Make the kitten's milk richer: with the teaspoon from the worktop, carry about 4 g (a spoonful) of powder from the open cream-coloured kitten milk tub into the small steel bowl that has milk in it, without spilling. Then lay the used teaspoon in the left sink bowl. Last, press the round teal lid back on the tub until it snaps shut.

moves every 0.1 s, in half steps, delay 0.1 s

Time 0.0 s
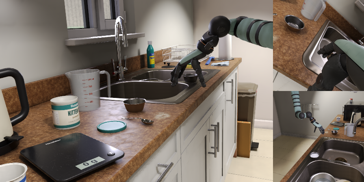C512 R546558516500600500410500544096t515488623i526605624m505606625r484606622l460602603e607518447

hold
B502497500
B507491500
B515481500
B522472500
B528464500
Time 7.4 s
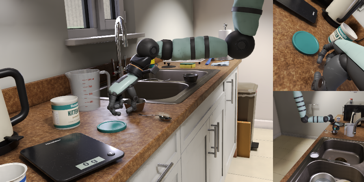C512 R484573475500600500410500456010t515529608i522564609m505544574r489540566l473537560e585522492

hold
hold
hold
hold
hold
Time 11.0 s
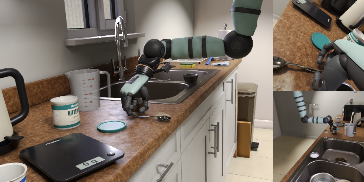C512 R496575475504600496422501438010t515529608i522564609m505544574r489540566l473537560e585522495

R500510500
R500512500
R500512500
R500510500
R500510500
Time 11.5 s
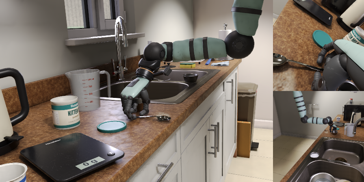C512 R496577476504600496421501438010t516529608i522564609m505544574r489540566l473537560e586522494

R500500500i500500501
Rt500500501
hold
Ri500501501
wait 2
Rt500501500i500499500
R501500499t500505500i500495500
hold
Ri500495500
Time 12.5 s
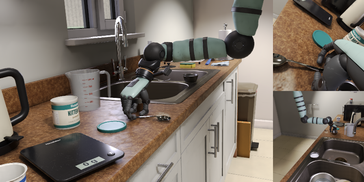C512 R496577476504600496421501438008t516530608i522563609m505544574r489540566l473537560e586522494

R500502500t500502500i500495500
Rt500502500i500495500
Rt500502500i500496500
R500500500t500503500i500496500
Rt500503500i500496500
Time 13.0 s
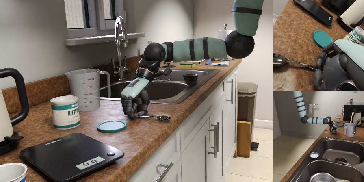C512 R496577475504600496421501438000t516534608i522555609m505544574r489540566l473537560e586522494

Rt500500499i500499500
Rt501502499i500498498m500500498r500500499l500500499
R501502501t501505497i500496496m500500497r500500497l500500497
Rt501505498m500500497
R500502500t501506498i500494497m500500497r500500497
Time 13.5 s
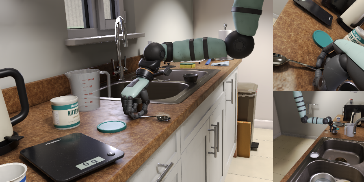C512 R496577475504600496421501438000t516535608i521554609m505544573r489540565l473537558e586522494

Rm500500497r500500497l500500498
R500502500m500500497l500500498
Rm500500497r500500497l500500498
Rm500500497r500501497l500500498
hold
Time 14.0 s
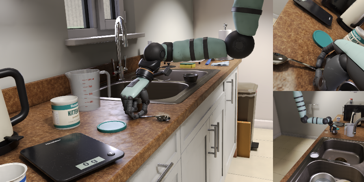C512 R496577475504600496422501438000t516536607i521554609m505544568r489540561l473537555e586522494

Rm500500497r500501497l500501498
hold
R500502500
Rt501505499m500501498r500501499l500501499
hold
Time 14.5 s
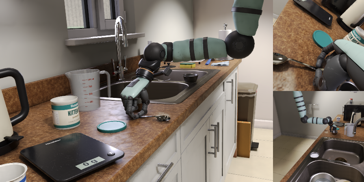C512 R496577475504600496422501438000t516536607i521554609m505544564r488541557l473538553e586522494

hold
R497490494l500501499
R493478487
R493470487
R497468494
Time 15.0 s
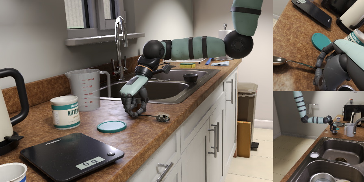C512 R495574474504600496421501438000t516537607i521554610m505545563r488542556l472540551e585522494

R497466497
R497466497
R499468499t500503500i499493495r500501500
R500472500
R499484499
